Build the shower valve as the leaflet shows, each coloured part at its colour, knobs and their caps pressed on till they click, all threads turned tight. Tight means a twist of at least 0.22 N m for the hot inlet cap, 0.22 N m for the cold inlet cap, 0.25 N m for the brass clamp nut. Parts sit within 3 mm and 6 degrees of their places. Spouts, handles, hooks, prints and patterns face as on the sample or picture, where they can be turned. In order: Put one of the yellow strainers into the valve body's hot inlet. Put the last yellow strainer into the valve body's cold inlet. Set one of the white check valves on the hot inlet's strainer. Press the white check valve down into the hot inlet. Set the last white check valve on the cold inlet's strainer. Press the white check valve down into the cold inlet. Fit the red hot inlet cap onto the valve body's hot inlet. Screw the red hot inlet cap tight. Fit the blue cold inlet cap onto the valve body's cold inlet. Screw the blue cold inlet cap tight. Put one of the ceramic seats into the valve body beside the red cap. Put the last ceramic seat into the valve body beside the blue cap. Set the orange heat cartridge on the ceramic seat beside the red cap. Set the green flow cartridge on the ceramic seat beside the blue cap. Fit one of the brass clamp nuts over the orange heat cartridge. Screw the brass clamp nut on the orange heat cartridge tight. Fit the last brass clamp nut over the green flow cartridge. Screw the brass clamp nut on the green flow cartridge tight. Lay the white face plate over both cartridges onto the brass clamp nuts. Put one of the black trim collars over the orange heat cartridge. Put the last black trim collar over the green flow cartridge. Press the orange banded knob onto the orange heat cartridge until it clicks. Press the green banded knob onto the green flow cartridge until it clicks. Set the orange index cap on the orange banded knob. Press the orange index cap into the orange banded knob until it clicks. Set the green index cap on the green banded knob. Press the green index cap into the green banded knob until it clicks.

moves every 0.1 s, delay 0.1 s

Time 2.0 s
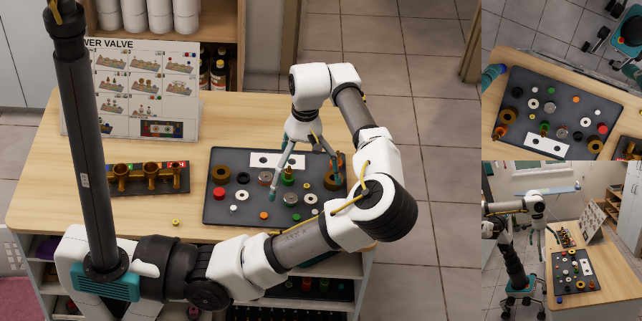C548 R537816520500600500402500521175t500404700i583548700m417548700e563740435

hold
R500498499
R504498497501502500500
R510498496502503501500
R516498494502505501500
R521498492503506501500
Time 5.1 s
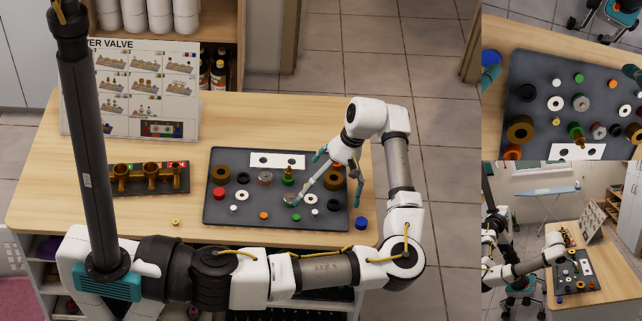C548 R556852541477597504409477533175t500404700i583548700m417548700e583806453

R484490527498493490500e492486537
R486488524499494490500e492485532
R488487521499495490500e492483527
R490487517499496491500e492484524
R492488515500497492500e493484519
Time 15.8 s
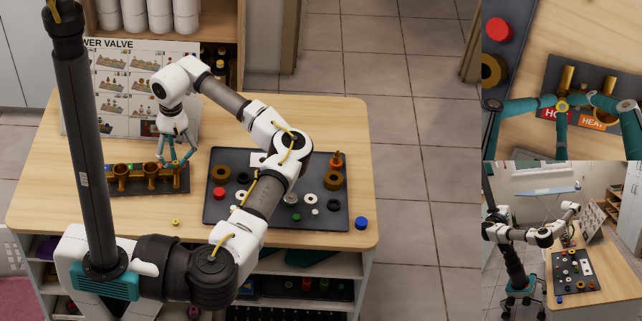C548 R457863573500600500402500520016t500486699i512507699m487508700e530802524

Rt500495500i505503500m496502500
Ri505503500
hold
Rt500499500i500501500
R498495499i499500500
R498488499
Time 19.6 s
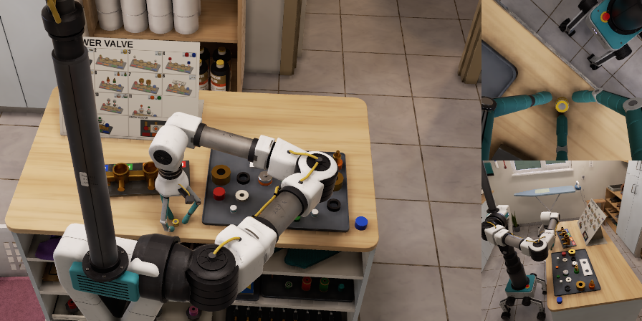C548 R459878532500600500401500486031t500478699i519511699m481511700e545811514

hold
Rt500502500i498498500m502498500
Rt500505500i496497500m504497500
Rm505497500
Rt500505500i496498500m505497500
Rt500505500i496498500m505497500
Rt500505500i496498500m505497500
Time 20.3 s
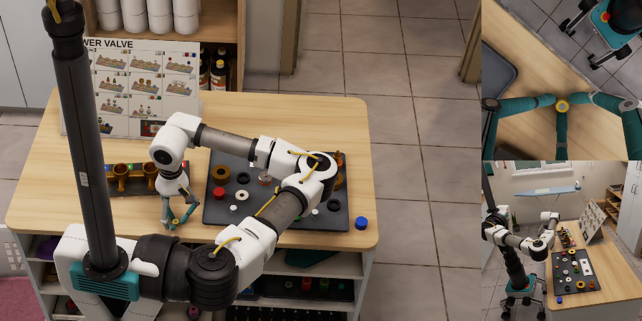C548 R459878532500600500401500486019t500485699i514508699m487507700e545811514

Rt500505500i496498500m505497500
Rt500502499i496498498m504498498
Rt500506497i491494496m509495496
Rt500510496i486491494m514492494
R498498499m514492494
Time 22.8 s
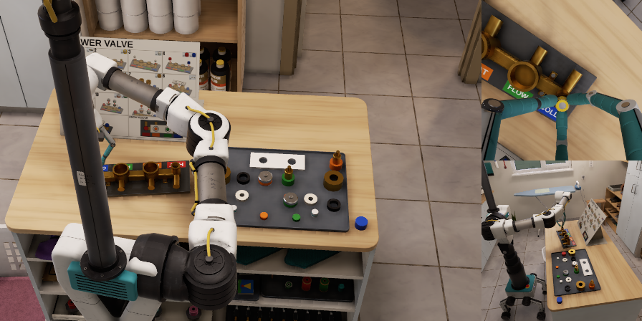C548 R401861568501600499401501486013t500487699i512507699m490506699e483798533

hold
hold
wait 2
R500500499
hold
hold
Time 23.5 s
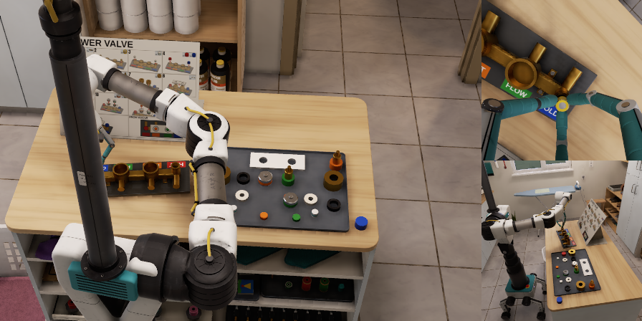C548 R401861568500600500401500486013t500487699i512507699m490506699e482798533

R500501500
R500502501
R500504501
R499504500
R499504499
R499504499
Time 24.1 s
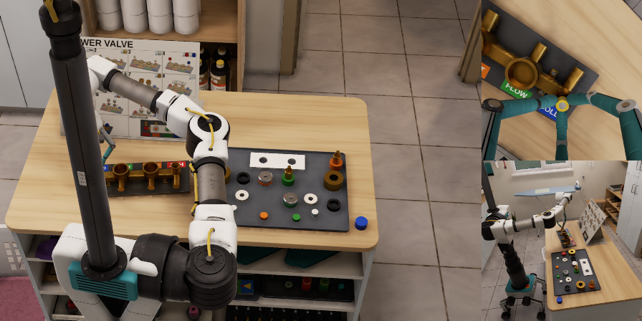C548 R401863569500600500401500486013t500487699i512507699m490506699e482799533

hold
hold
Rt500508497i490494496m509495496
Rt500503499i497498499m503498499
Rt500499500i501500500m499500500
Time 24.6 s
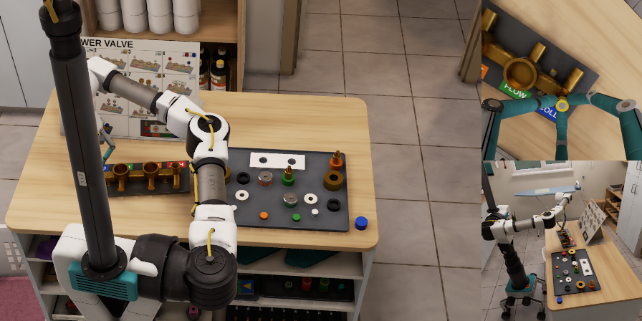C548 R401864569500600500401500486013t500487699i512507699m490506699e482799533

Rt500499500i501501500m499501500
Rt500498500i502501500m498501500
Rt500498500i502501501m498501501
Rt500496500i504502500m496503501
Rt500497500i503502500m495503501
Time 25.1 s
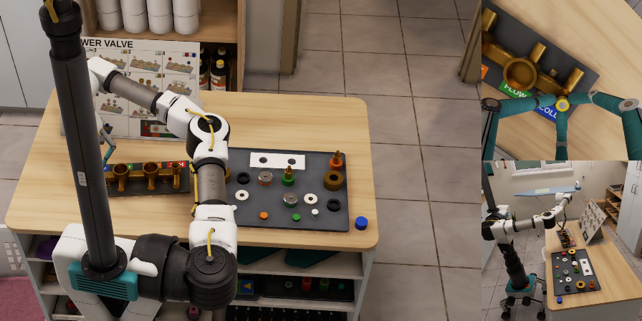C548 R401864569500600500401500486017t500484699i515508699m489506698e482799533

Ri501501500m494503501
hold
R499498499t500499500
R499491499
R499485499
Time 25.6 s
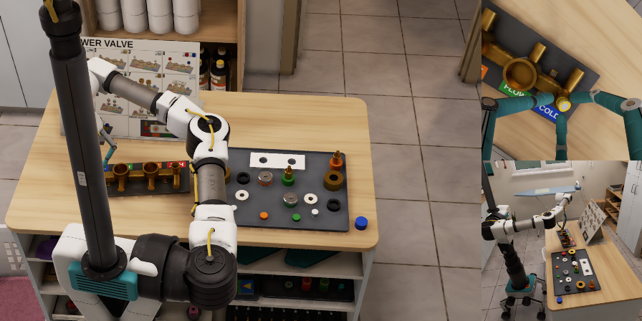C548 R401864569500600500401500486026t500481699i517509699m483509699e482800533

R499485499m500501500
Ri500501500
hold
hold
Rt500502500i498499500m502499500
Rt500507500i493496500m507496500
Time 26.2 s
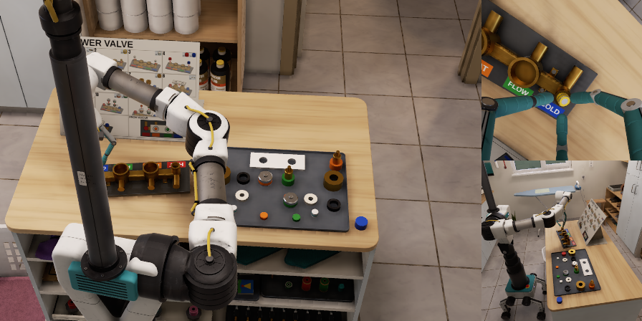C548 R401860569500600500401500486026t500480699i517510699m483510699e482797533

Rt500501500i499499500m501499500
Rt500513496i484490494m516490494
Rt500501500i499499500m501499500
Rt500502501i499499501m501499501
Rt500499502i502502503m498501503
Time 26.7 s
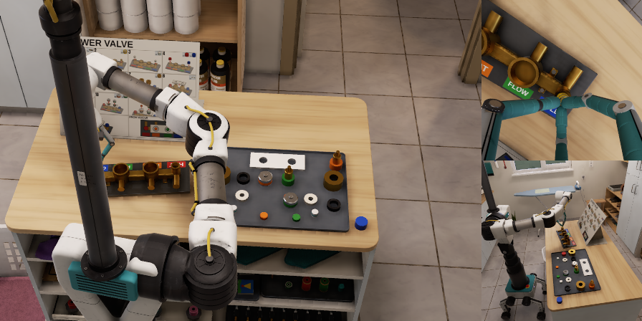C548 R401860569500600500401500486006t500489698i507504698m492504698e482797533

Rt500503501
Rt500517493i479488490m522488490
Rt500501500i499499500m501500500
hold
R499502498i503502502
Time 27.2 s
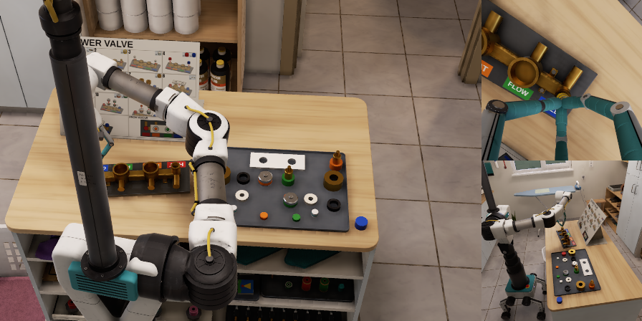C548 R401860569500600500401500486000t500493698i505503698m494503698e482797533

R499504498
R500507498
R500507499
R500507499
R500507499
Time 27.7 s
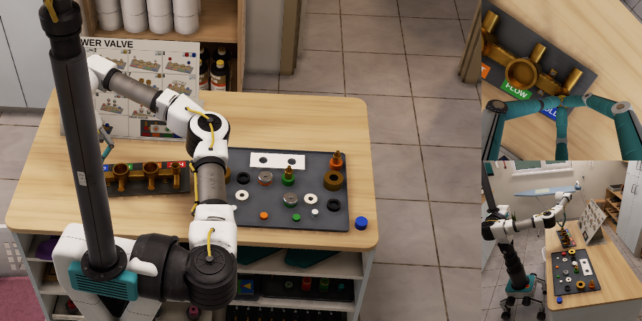C548 R401862568500600500401500486005t500491699i508504699m492505699e482798533

hold
R500506500
Rt500501500i499499500m503498499
Rt500507497i492495497m510495496
Rt500507498
Rt500506498
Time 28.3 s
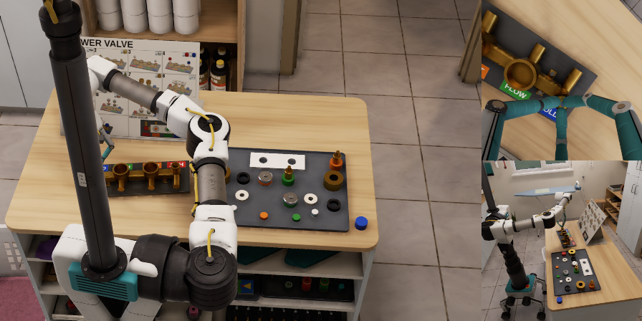C548 R401862568500600500401500486005t500492698i507504698m491505699e483799533

R500502500t500502500i496498499m505497499
R500495500t500499500i500500501m500500501
R500491500t500498500i501500500m499500500
Rt500497500i502501500m498501500
Rt500495501i505503500m496502500
Rt500490501i509506501m492505500
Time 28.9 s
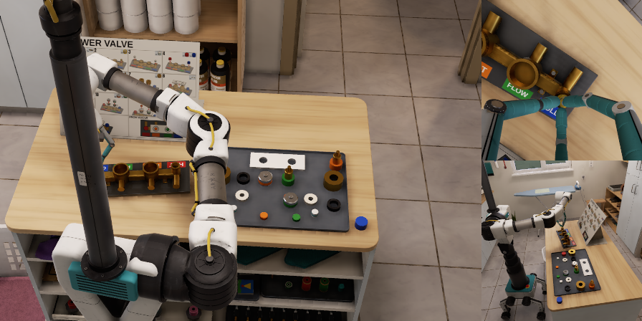C548 R401861569500600500401500486007t500490699i508504699m490505699e483798533

Rt500491501i509505501m493505500
Rt500494500
hold
R499499499t500507500i494496500m506496500
Rt500508500
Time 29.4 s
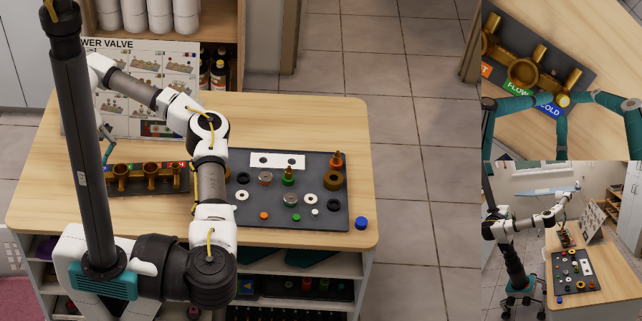C548 R401860568500600500401500486029t500479699i518510700m482511700e483797533

Rt500513496i483490494m517490494
Rt500502500i498499500m502499500
Rt500500501i499500500m500500501
Rt500517493i479488490m520488490
Rt500501501i500500501m500500501
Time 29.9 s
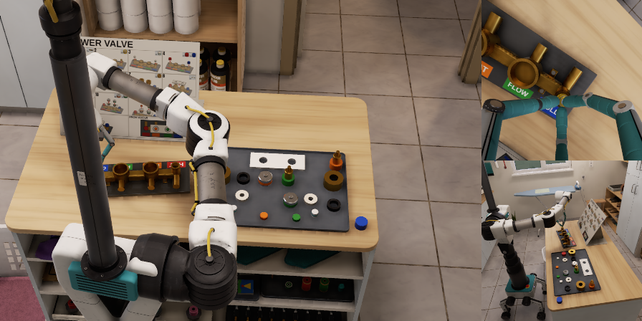C548 R401860568500600500401500486008t500489699i508505699m491505699e482797533

Rt500508497i490495496m510495496
Rt500502500i497499499m503499499
Rt500498502i503502502m498502502
R499501499t500497502
R498503499
R498506499
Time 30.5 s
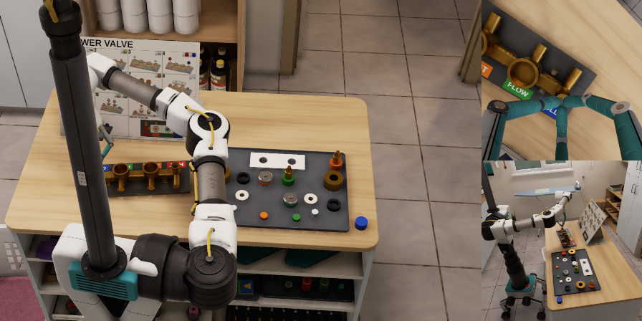C548 R401860568500600500401500486004t500491700i507504699m493504700e482797533

R499507499
R499507499
R500506499
R499507499
Rm500500499
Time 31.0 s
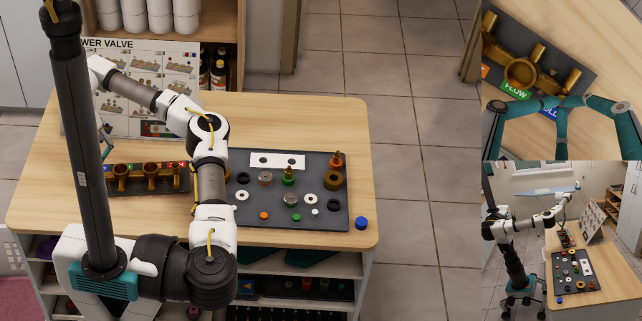C548 R401862568500600500401500486005t500491700i507504699m492505700e482798533

hold
Rt500501500m501499500
R499501500m501500500
hold
R499499500t500496500i503502500m497502500
R499493500t500490500i509505500m492504500
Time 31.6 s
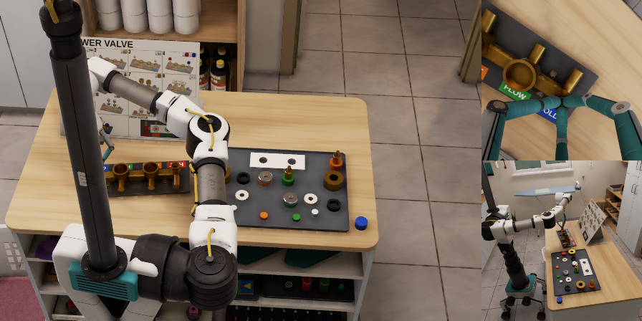C548 R401863568500600500401500486004t500492699i507504700m493505699e482799533

R499487499t500484500i515508500m489506500
R499486499t500489500i511506500
Rt500497500i504502500
Ri499499500
Rt500502500i498499500
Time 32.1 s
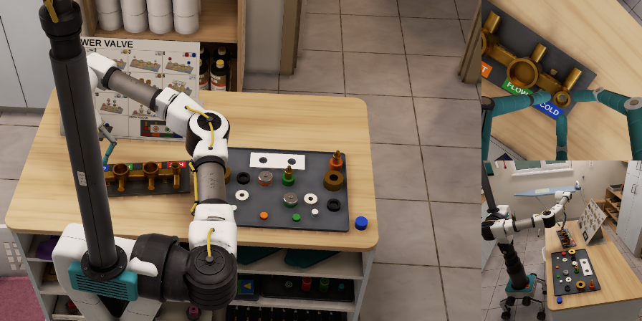C548 R401860568500600500401500486033t500477699i521512699m481511699e482797533

hold
hold
R502495498
R507490496
R521488492
R536489488
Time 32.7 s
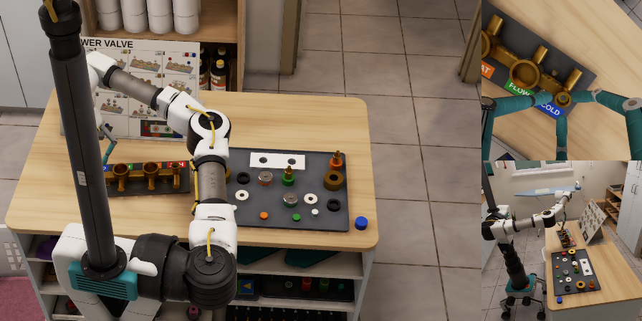C548 R402858568500600500401500486030t500479699i519511699m481511699e483797533

R550493484
R559496482
R564499480
R565501479
R565503478
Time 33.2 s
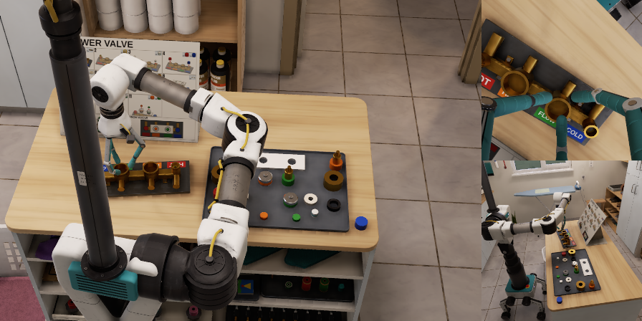C548 R424856562500600501401500486030t500479699i519511699m481511699e504797532

R565504478
R564505478
R564505479
R564506479
R564506480
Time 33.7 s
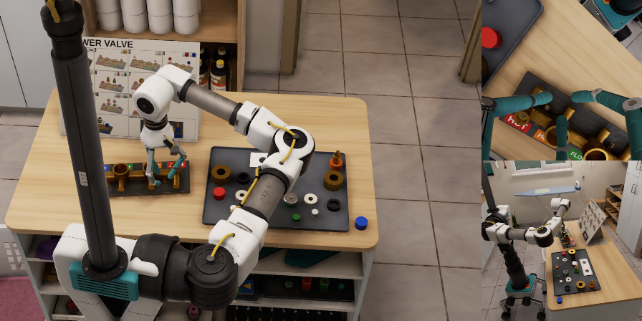C548 R452859555500600501401500486030t500479699i519511699m481511699e531799523

R564508479
R563509480
R563510480
R562512480
R558514480
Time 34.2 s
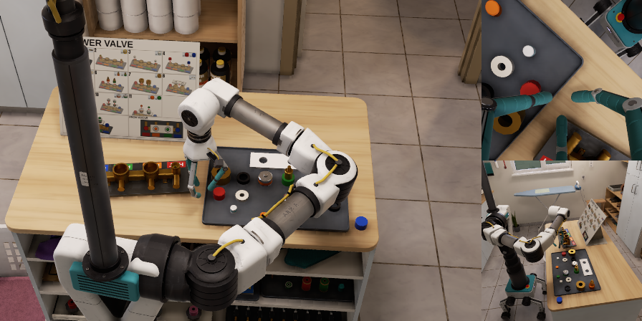C548 R479862547500600500401500486030t500479699i519511699m481511699e554803507

R552516482
R538516487
R524516492
R510511496
hold
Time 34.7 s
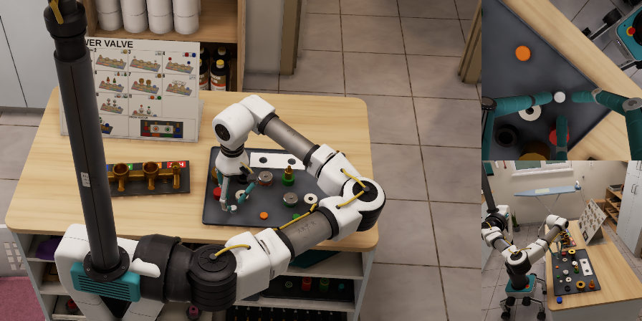C548 R498869542500600500401500486030t500479699i519511699m481511699e568806490

hold
hold
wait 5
R499505500
R499512501
R499515501
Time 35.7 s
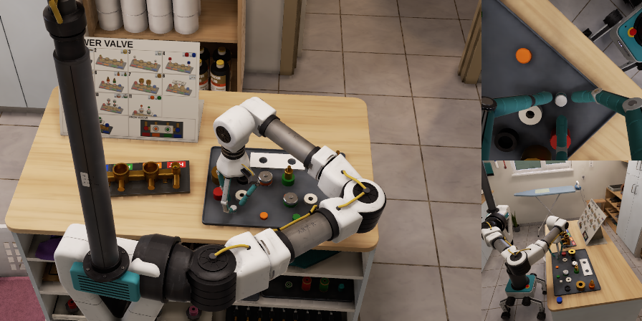C548 R498870542500600500401500486030t500479699i519511699m481511699e568807489

R499513501
hold
hold
hold
hold
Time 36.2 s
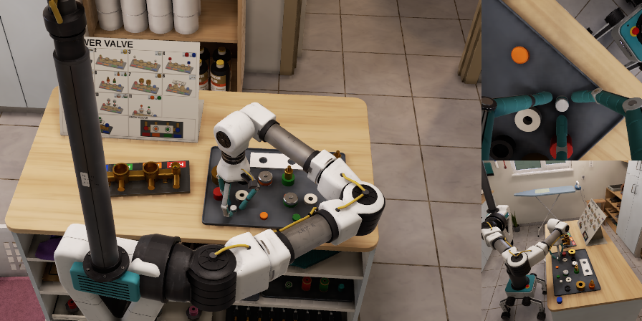C548 R498875542500600500401500486030t500479699i519511699m481511699e568809489

Rt500504500i496498500m504498500
hold
Rt500504500i496498500
Rt500504500i496498500m503498500
Rt500504500i496498500m503498500
Rt500504500i496498500m503498500
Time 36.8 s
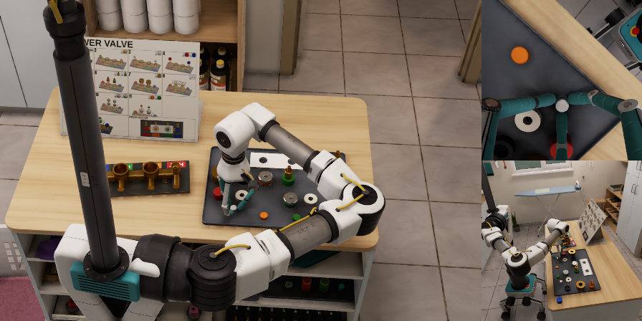C548 R498875542500600500401500486018t500485699i513508699m486508699e568809489

Rt500504500i496497500m503498500
Rt500501500i499499500m500500501
Rt500504498i494496497m505497498
Rt500508497i489493495m511494496
Rt500511496i486492494m514492494
hold
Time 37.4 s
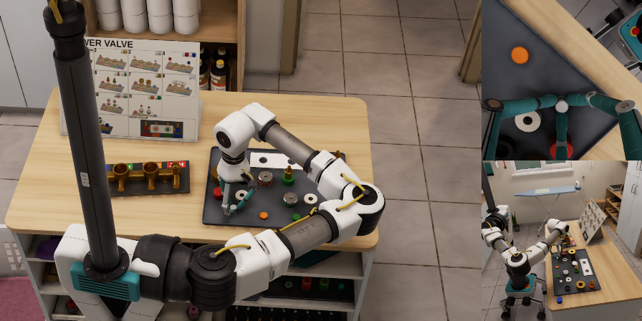C548 R498875542500600500401500486014t500487699i511507699m488507699e568809489

R498496499
R498491499t500508498i489493496m511494496
R495483502t500506498i491494497m509495497
R488475508
R476470517
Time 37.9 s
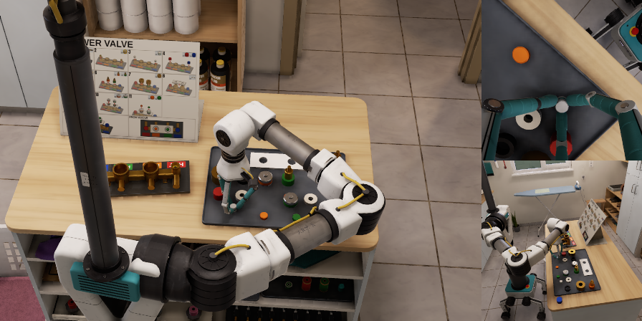C548 R498873542500600500401500486013t500487699i511507699m488507699e568808490

R463468528e474485538
R452471535e464485547
R447474540e457485550
R444478541
R443481542
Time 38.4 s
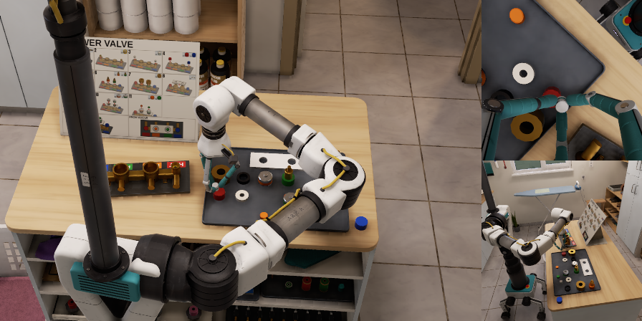C548 R483862553500600500401500486013t500487699i511507699m488507699e556802505

R444486541
R447492539
R456500533
R469507523
R483510512
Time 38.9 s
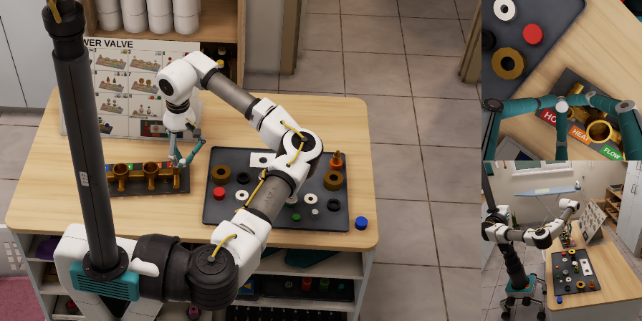C548 R461857569501600499401500486013t500487699i511507699m488507699e534799522

hold
R498503501
hold
hold
hold
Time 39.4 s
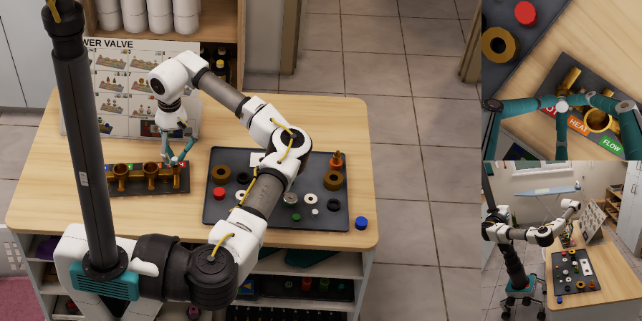C548 R457860573500600500401500486013t500487699i511507699m488507699e530800524

R499501499
R499502498
R499504498
R499504498
R499505499
R499505499
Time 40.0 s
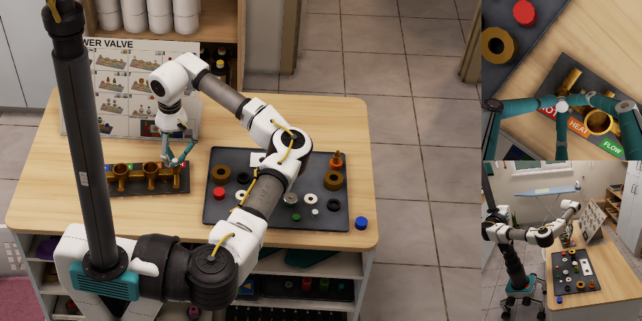C548 R457861573500600500401500486013t500487699i511507699m488507699e530801524

R498505499
R498505499
hold
Rt500507498i489493496m511495496
Rt500508497i488493495m512494495
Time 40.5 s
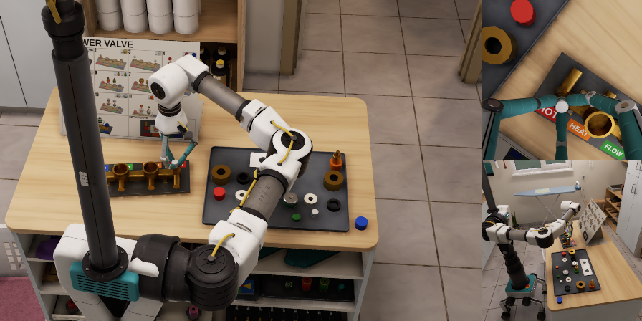C548 R457863572500600500401500486013t500487699i511507699m488507699e530802524

Rt500510497i487492494m514493494
R499501500
Ri487492495m513494495
Rt500505499i493496498m507497498
Rt500499500i499500500m500500501
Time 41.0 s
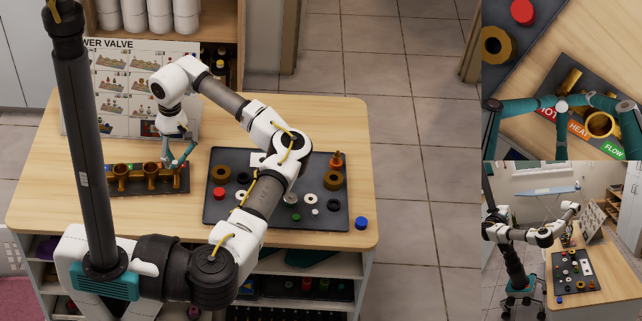C548 R457863573500600500401500486013t500487699i511506699m489506698e530802524

Ri501500500m499500500
Rt500498500i501501500m499501500
Rt500498500i502501500m498501500
Rt500497500i502501500m498501500
Rt500498500
Ri502501500m498501500
R499495499t500499500i502501500
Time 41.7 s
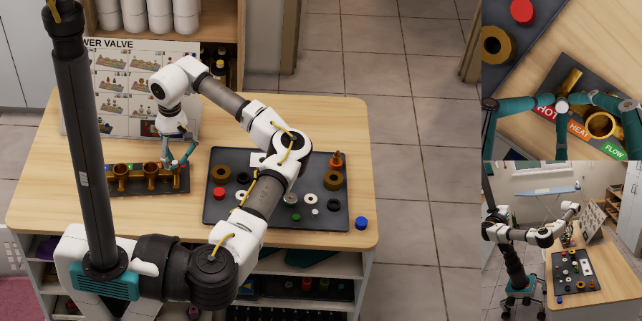C548 R457864573500600500401500486021t500483699i514508699m485508699e530802524

R499488499t500498500i502501500
R499485499m499501500
R499488499
hold
hold
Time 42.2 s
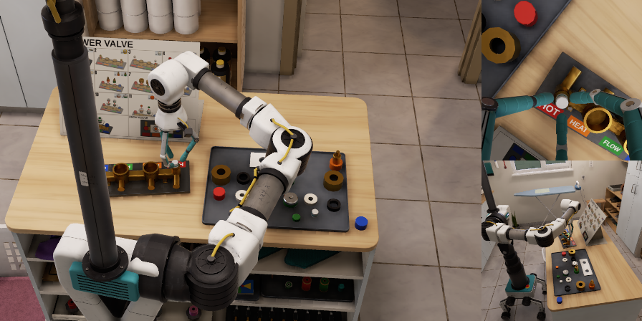C548 R457860573500600500401500486025t500481699i516510699m483510699e530800524

hold
Rt500501500i498499500m502499500
Rt500504500i496498500m504498500
Ri496498500
Rt500504500i496498500m504498500
Rt500504500i496497500m504498500
